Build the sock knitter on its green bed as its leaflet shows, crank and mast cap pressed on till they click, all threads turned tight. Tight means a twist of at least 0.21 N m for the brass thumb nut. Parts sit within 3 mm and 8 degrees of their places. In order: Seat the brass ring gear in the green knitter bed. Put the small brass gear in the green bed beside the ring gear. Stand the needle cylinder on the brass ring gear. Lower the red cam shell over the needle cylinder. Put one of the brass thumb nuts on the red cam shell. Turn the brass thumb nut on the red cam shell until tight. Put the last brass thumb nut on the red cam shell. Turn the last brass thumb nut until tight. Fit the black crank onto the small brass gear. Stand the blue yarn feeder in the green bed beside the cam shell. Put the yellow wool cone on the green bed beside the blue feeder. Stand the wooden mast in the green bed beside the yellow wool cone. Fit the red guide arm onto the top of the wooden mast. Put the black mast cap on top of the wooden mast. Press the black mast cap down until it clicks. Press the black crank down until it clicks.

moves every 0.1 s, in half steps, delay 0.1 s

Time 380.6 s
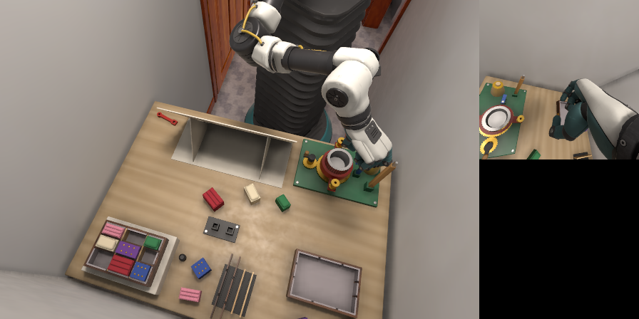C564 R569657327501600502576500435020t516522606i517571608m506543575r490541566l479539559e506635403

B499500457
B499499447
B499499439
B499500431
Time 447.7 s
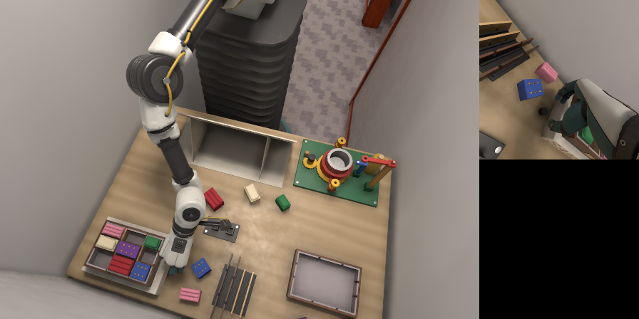C564 R452723279476597506478500402044t515517625i524576625m506576625r490540566l479539559e452619358

R497518503t500502500
R498532506t500506499i500498500m500498499r500500499
R501536504t500503500i500497500m500497500r500499500
R503534505t500504499i500498500r500500499
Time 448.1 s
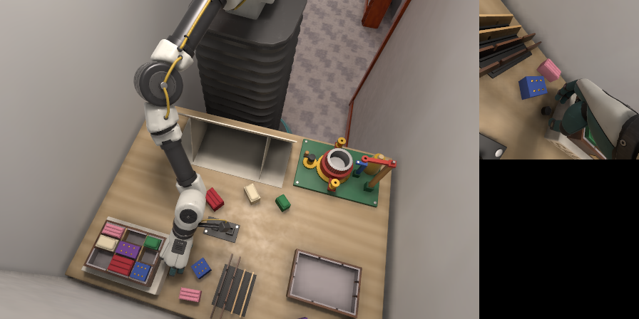C564 R451729279476597506478500402038t515521624i524574625m506575625r490540566l479539559e451632364

R503528505t500499500r499500500
R503518503
R503512503
hold
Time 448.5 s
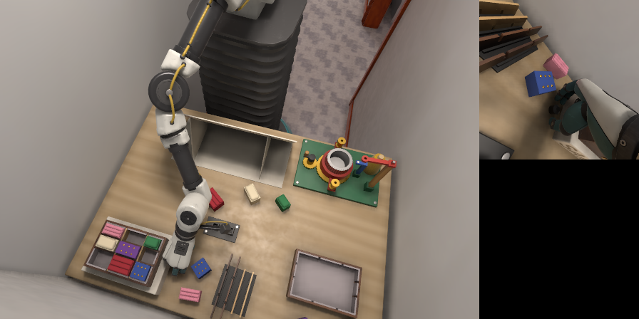C564 R451734279476597506478500402038t515521624i524574625m506573625r490540566l479539559e454640367

R501498504r501500500
hold
Rt500504500i500496500m500495500
hold
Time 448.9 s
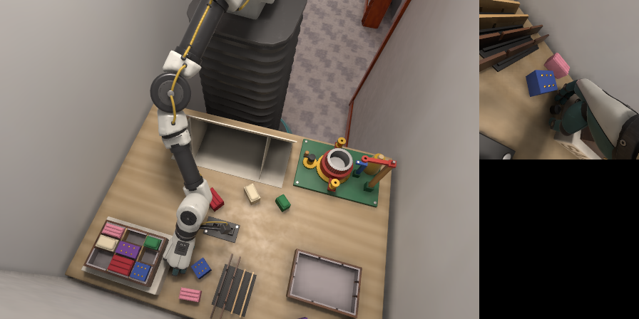C564 R451735279476597505478500402038t515520624i524573625m506573625r490540566l479539559e455641367

Rt500504500m500495500
Rt500504500i500496500m500495500
Ri500496500m500495500
Rt499503500i500496500m500495500
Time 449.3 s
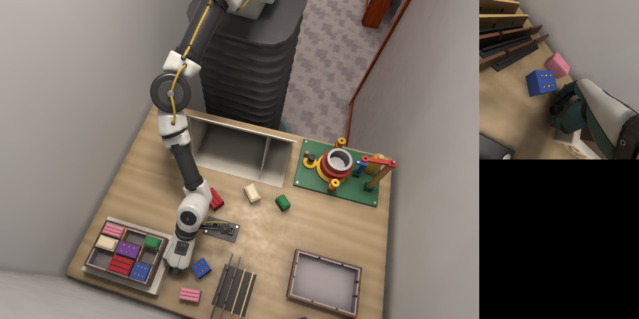C564 R451735279476597505478500402027t516525624i524569625m506566625r491540566l479539559e455641367

Rt499504500i500496500m500495500
Ri500496500m500495500
Rt500504500i500496500m500495500
Rt500499500i500496500m501500500
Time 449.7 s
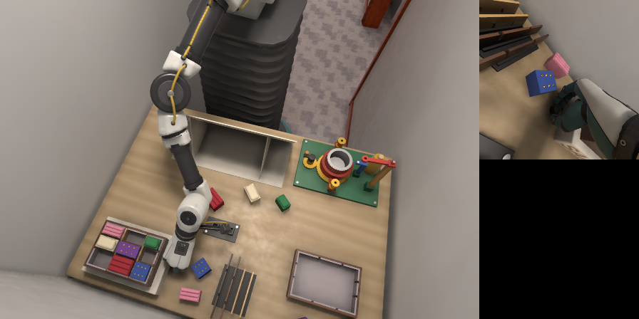C564 R451735279476597505478500402018t515529624i524564625m506561626r491540566l479539559e455641367

Ri500496500
Ri500496500
Rt501505499i500500499m500497499
Rt501511498i499498499m499495498r499500498l500500499
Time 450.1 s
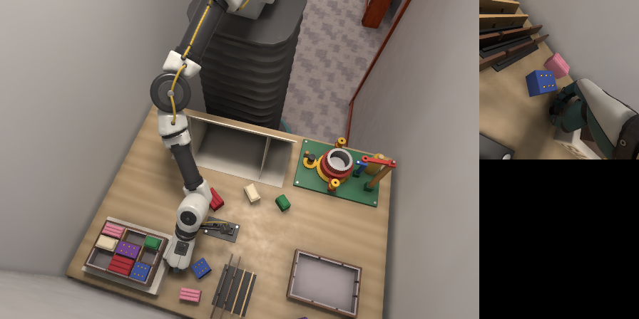C564 R451735279476597505478500402018t515528624i524560625m507561625r491540566l479539559e455641367

Rt502516496i499496498m499493497r500500497l500500497
Ri499494498m499493497
Rt501509498i499495499m500495498r500500497l501501497
Rt500508498r500500497
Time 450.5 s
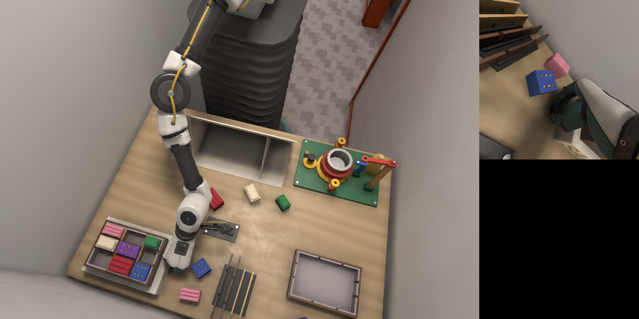C564 R451735279476597505478500402014t515531624i524561625m506559625r490540563l479539557e455641367

Rl501501498
Rr500500497l500500498
hold
Rr500501497l500500498
hold
R503496503
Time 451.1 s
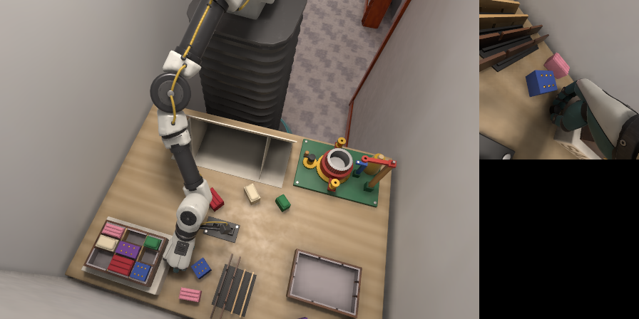C564 R451735279476597505478500402015t515530624i523561625m506559625r491541558l479540553e455641367

R503498503r499501498l500501499
hold
Rt500511497m500495498r499501499l500501499
Rt500512497i500495498m500494498r500502499l500501499
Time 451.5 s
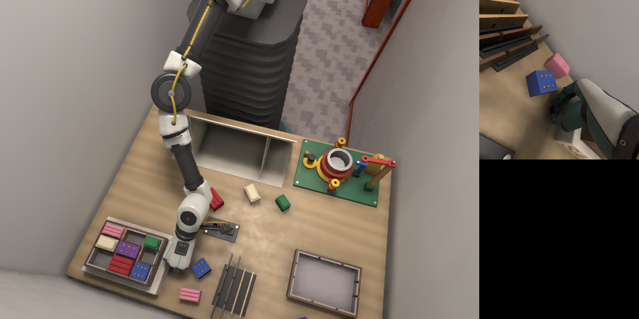C564 R451735279476597505478500402015t515530624i523561625m506559625r490542556l478541552e455642367

Rt501514496i500494498
R501488504m499493497
R501472504
R501456503t501511497i499496499m500494498
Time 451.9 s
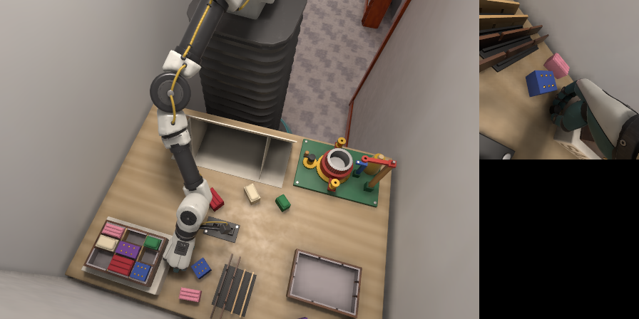C564 R451734279476597505478500402014t514530624i524560625m506559625r490543556l478542551e455641367

R501446503
R501440503
R512440496499498502500i499495498
R539444477499498510500t501509498i499496499m499495498
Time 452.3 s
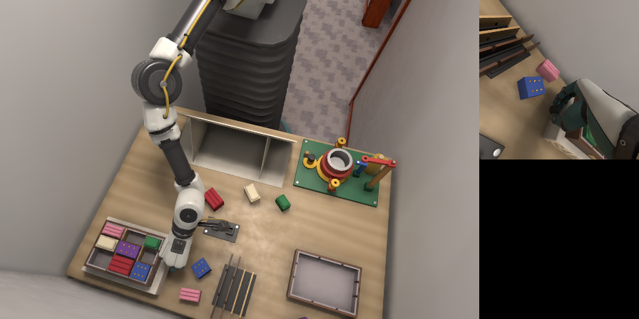C564 R450725279476597505478500402015t515530624i524561625m507560626r490543556l478542551e451626362

R563446462498498518500
R577452467502496520500
R574460481509496518500
R580466493516496516500
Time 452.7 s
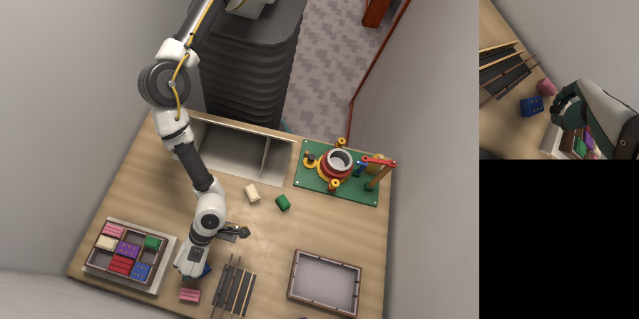C564 R464715271464593506481499402015t515530624i524561625m506560625r490543556l478542551e458624356

R590470507523494512500
R601472519527490507500
R607472526530488504500
R607472528531484502500
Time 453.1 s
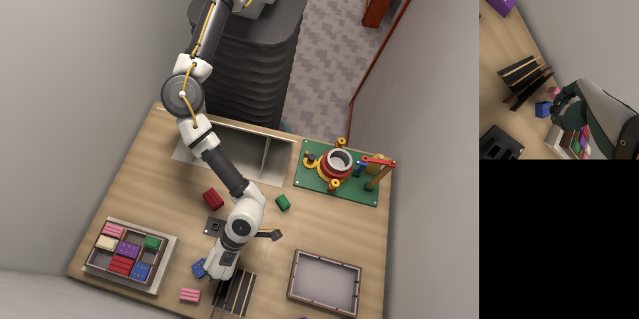C564 R481710274458589518486513402015t515530624i524561625m506560625r490543556l478542551e465633356

R606470529530480498500
R604466531527478496500
R603464533525476494500
R603462533525474494500
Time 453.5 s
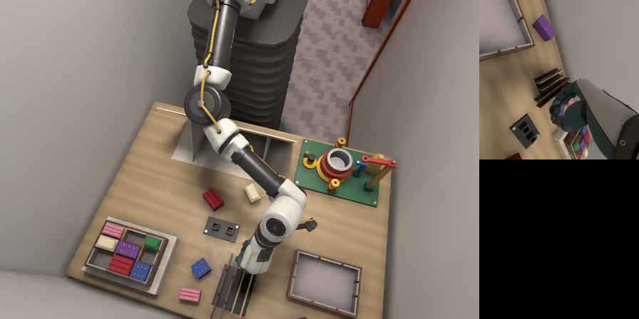C564 R503704280455584530499533406015t515530624i524561625m506560625r490543556l478542551e478642356

R601460532523472493500
R601458532520470492500
R599454533518468491500
R596452534516468491500
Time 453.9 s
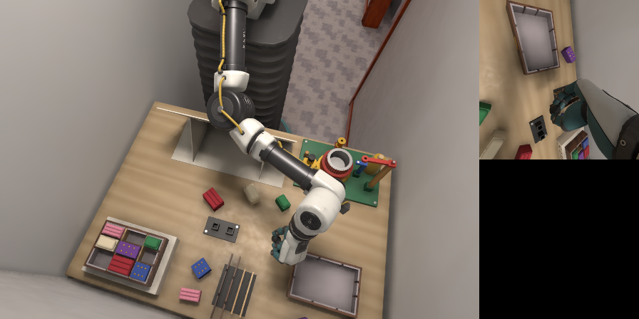C564 R524697286453582533520547414015t515530624i524561625m506560625r490543556l478542551e492645356

R598450535514466490500
R597450537510464489500
R597450539508464490500t500509498
R592452540506464489500
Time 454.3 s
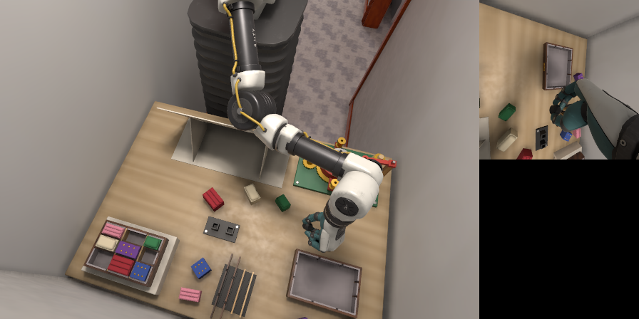C564 R544687292451583528544551426015t515530624i524561625m506560625r490543556l478542551e505647357

R593452542502464488500
R593454544498464487500
R592458548496466488500
R593460550492466485500
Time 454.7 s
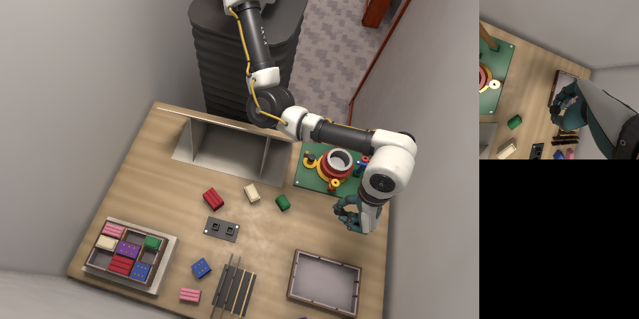C564 R563678300452586516565547441015t515530624i524561625m506560625r490543556l478542551e516648360

R593464557491466484500
R590470560487468483500
R588476565486472480500
R586480571484474478500
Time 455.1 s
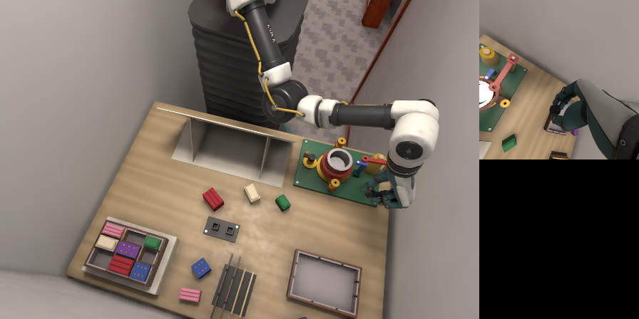C564 R583672311460592499582535455015t515530624i524561625m506560625r490543556l478542551e526651366

R579486577485476476500
R574490582484480473500
R565494583484484471500
R554500579486488472500
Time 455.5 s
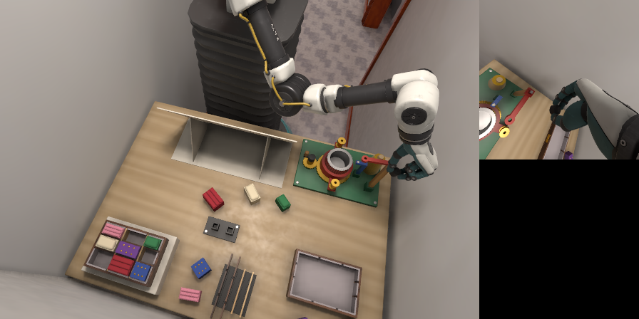C564 R602670328481596481594512467015t515530624i524561625m506560625r490543556l478542551e532661381

R535512558491492478500
R521524539496496486500
R507530517498498493500t500510497i499495498m500494497
R501526504
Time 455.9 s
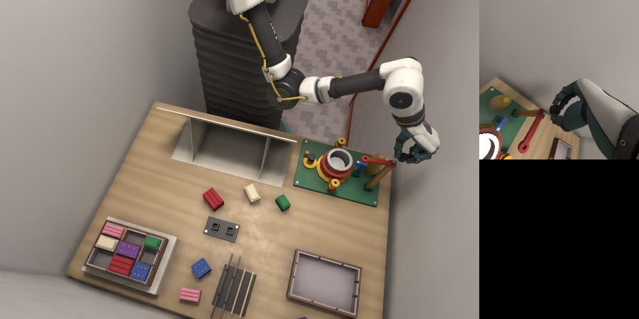C564 R608674336493597476596500471015t514530624i524561625m506559625r490543556l478542551e531667390

R499514502
hold
Rt500509497i499497499m500496498
hold
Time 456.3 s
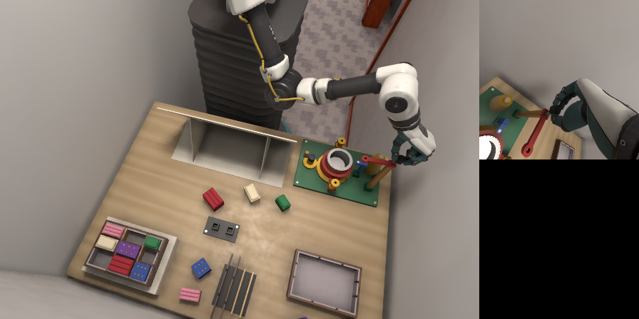C564 R608677336493597476596500471015t514530624i523560625m506559625r490543556l478542551e530668390

hold
hold
R497498501
R496498501
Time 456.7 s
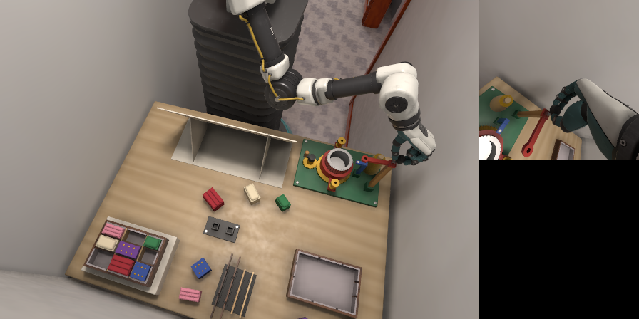C564 R608677336493597476596500471015t514530624i523560625m506559625r490543556l478542551e530668390

hold
hold
hold
R494498506503500499500
R487500506504500495500
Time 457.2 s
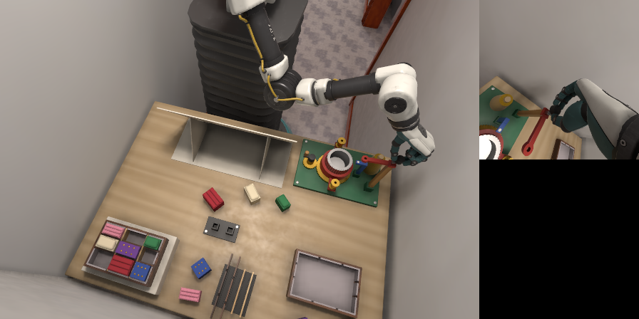C564 R607677336493597477596500471015t514530624i523560625m506559625r490543556l478542551e529668390

R487504506
R492506504
hold
hold
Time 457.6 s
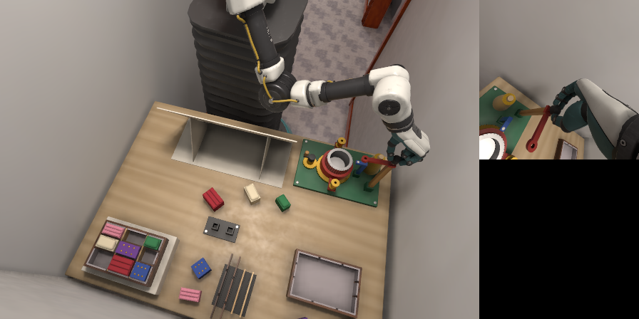C564 R605678336495597478596498471015t514530624i523560625m506559625r490543556l478542551e526669389

hold
R499502502
R499506502
R499508502
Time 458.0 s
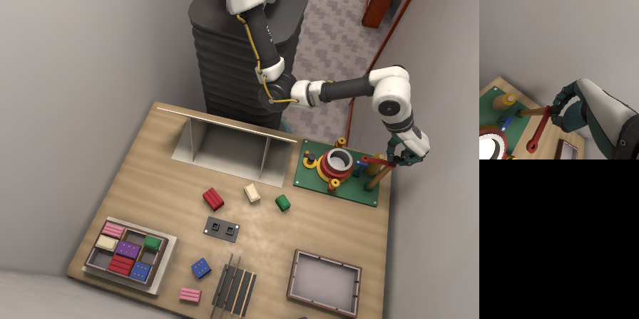C564 R606679336495597478596498471015t514530624i523560625m506559625r490543556l478542551e526669389

R499506502
hold
R499498504
hold
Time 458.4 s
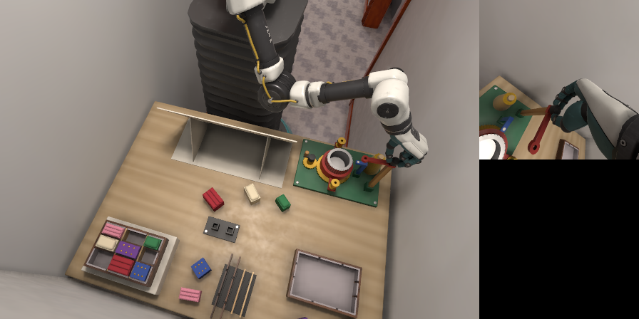C564 R606681336495597478596498471015t514530624i523560625m506559625r490543556l478542551e525669390

hold
R499500502
R499502502
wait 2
Rt500507499i500497499m500497499
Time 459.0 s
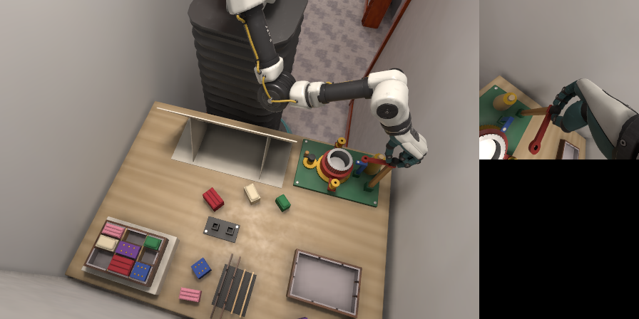C564 R606681336495597478596498471015t514530624i523560625m506559625r490543556l478542551e525670390

Rt500502500i500499500m500499500
Rt500499500i500501500m500501500
Rt500497500i500504500m500503500
Rt500495500i500505500m500505500
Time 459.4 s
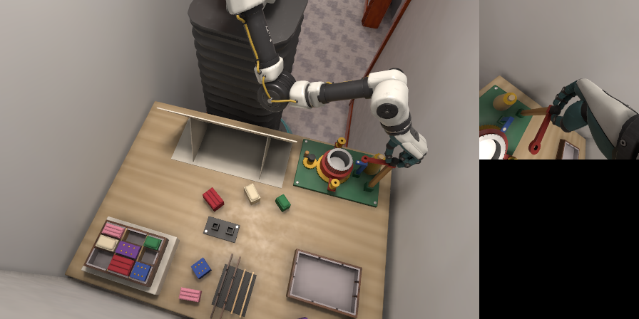C564 R606681336495597478596498471017t514529624i523561625m506560625r490543556l478542551e525670390

Rt501492500i500509500m500512500r500498504l500498504
Rt501496500m500509500l500499503
Rr500498507l501498506
Rr500500504l500499503
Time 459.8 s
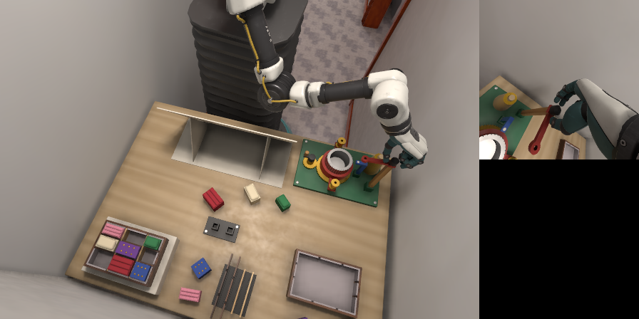C564 R606682336495597478596498471033t514522624i523569625m506570625r490541559l478540553e525670390

Rr500500504l500500503
Rr500500502l500500502
Rr500500502
Rr500500502
Rl501500501
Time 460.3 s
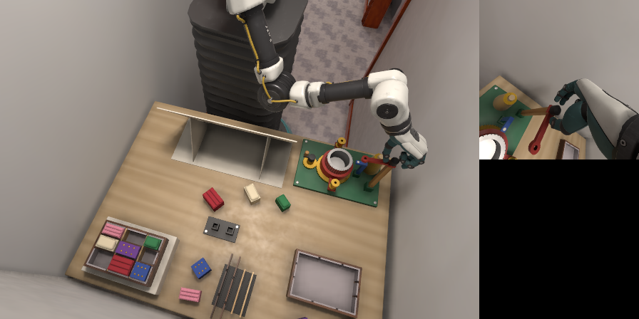C564 R606681336495597478596498471034t515522624i523571625m506571625r490541565l478539558e525670390

Rr500499501
R499494504
R499484504l500500501
R499472504
R499468502503502499500
R497472501505508497500
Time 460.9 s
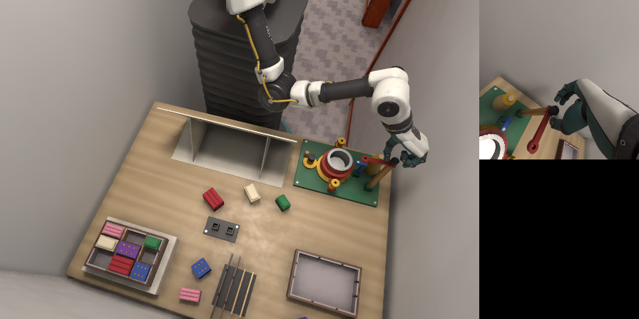C564 R606679336495597478596498471034t515522624i523571625m506571625r490540566l479539559e525669389

R498482499512516496500
R496490499519522494500
R496494499522526492500
R494496498522526492500
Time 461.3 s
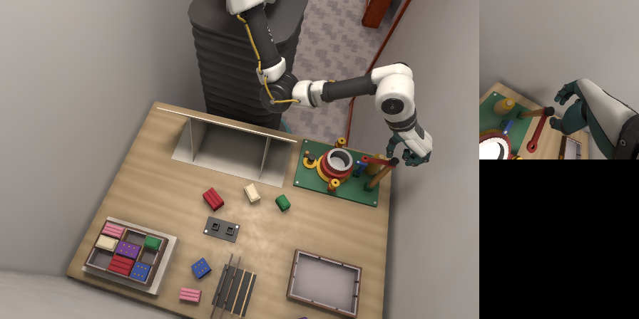C564 R606676336497599487592498461034t515522624i523571625m506571625r490540566l479539560e526667387

R496496501517520493500
R497496501512514496500
hold
hold
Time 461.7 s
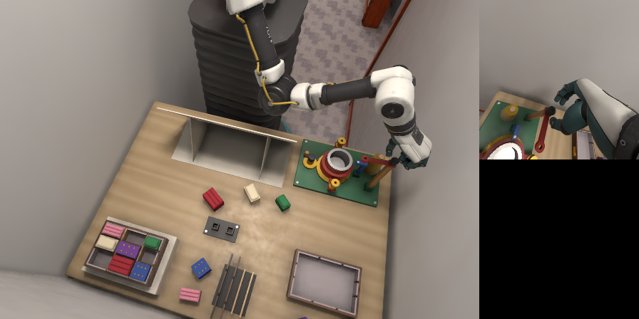C564 R605676336500600499585500448034t515522624i523571625m506571625r490540566l479539560e525667384

R499498504500500500500
Rt500505500i500497500m500496500
hold
Ri500497500m500496500
Rt500504500i500497500m500496500
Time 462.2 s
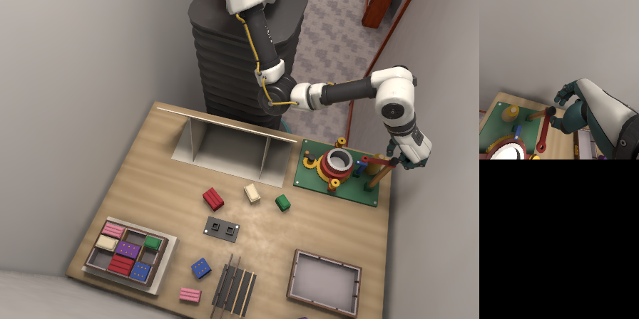C564 R605676336500600500585500447028t515526624i523569625m506568625r490540566l479539560e525667384

Rt500504500i500497500m500496500
Rt500504500i500497500m500496500
Rt500504500i500497500m500496500
Rt500504500i500497500m500496500
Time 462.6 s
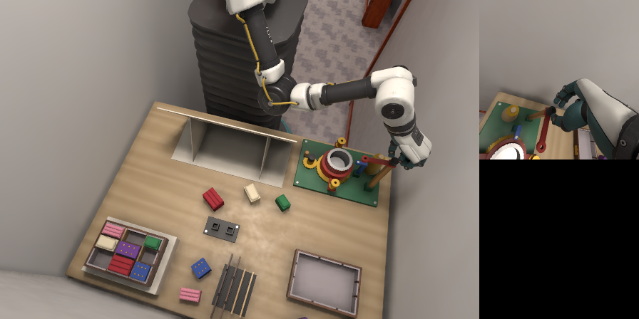C564 R605676336500600500585500447019t515530624i523565625m506564625r490540566l479539560e525667384

Rt500504500i500497500m500496500
Rt500504500i500497500m500495500
Rt500504500i500497500m500495500
Rt500504500i500496500m500495500
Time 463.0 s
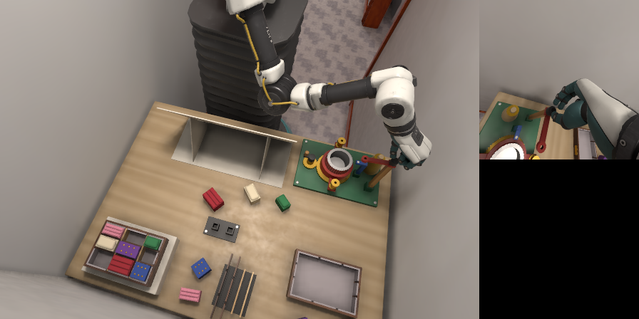C564 R605676336500600500585500447010t515535624i523562625m506559625r490540566l479539560e525667384

Rt500504500i500502500m500495500
Rt500504500m500495500
Rt500504500
Rt500503499i500498500m500499499
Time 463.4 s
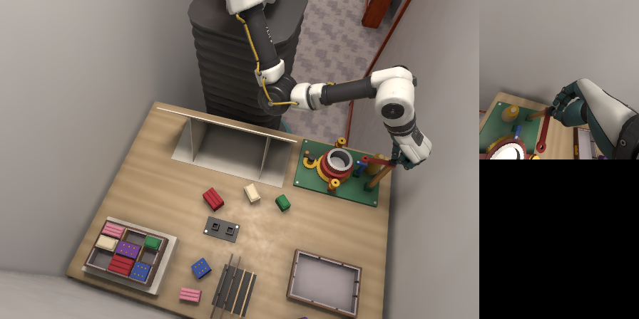C564 R605676336500600500585500447002t515540624i523561625m506552625r490540566l479539560e525667384

Rt502516494i499490498m499493496r500500498l500500498
Rt504529485i498483495m498486492r500500497
Rt504531483i498484494m498484491r500500497l501500497
Rt502520489i498490496m499489494r500500497l501501497
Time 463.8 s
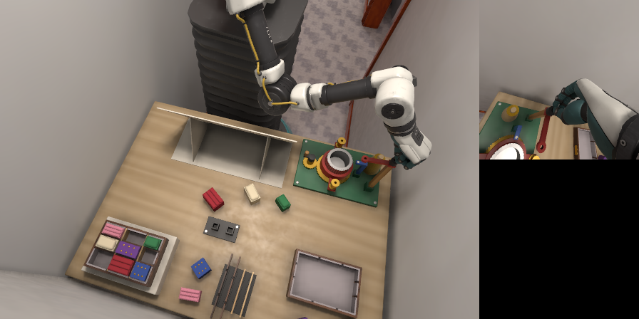C564 R605676336500600500585500447000t517547622i523556624m506550624r490540564l478540558e525667384

Rt500511495i499495498m498496498r500500497
R499498502t499500500i499498500m500504503r500500497l500500498
R499504504t499493503i500501501m501508505r500500497l500500498
R499510504t498493502m501507504l500500498
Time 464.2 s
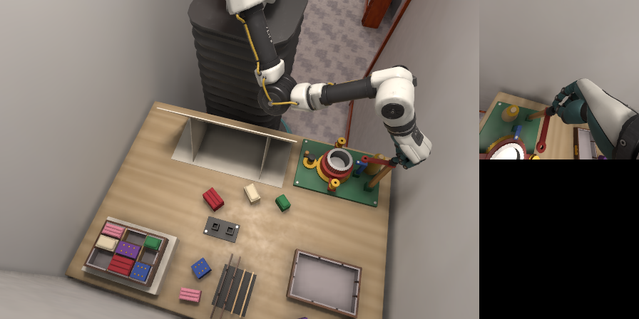C564 R605676336500600500585500447000t516551621i524558625m505542621r490540561l479540555e525667384

R499512504r500501499l500501498
R499512502t498496501r499502500l500501500
R499516504t499509496i499492497m500498499r499501501l500500501
R497520503t501521487i497484493m499491494
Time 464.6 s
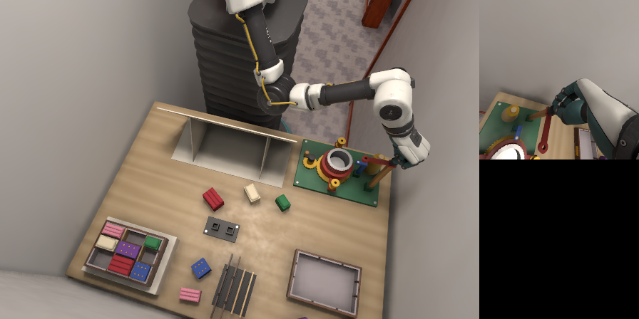C564 R605677336501600500585499447000t517549621i524559626m505545622r490541559l478541553e524667385

R499524502t503526483i496481491m499488492r500501499l500500499
R499524502t502520488i496483493m499492495r500501498
R499520502t501513493i497486494m499497498
Rt502514492
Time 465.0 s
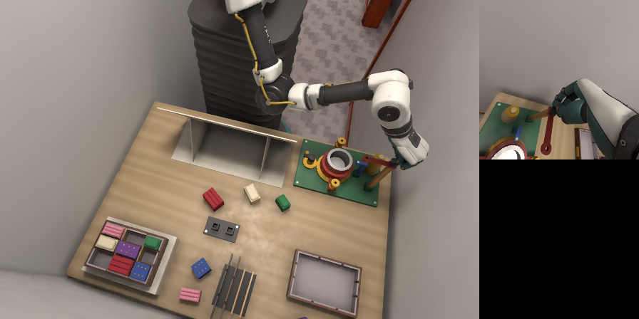C564 R605679336502600499585498447000t517556618i524558625m505540619r490542558l478541553e524668385

Rt501515492i497485494m499496498
Rt501516492i496484494
R497522503t501517490i496483493m499495497
R497526503t501517490m499494497r500501499l501500499
Rt501518489i495482492m499493496
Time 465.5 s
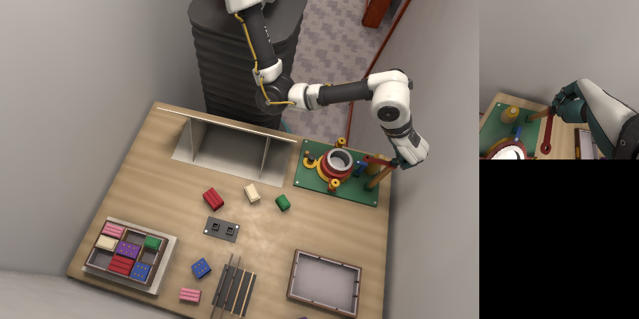C564 R605678336502600499585498447000t518557618i525559625m506542620r490542558l478541553e523668385

R497526503
Rt502516490i494482492m499493495
Rt503516489i495482493r500500499
Rt504517488i496482492l500501499
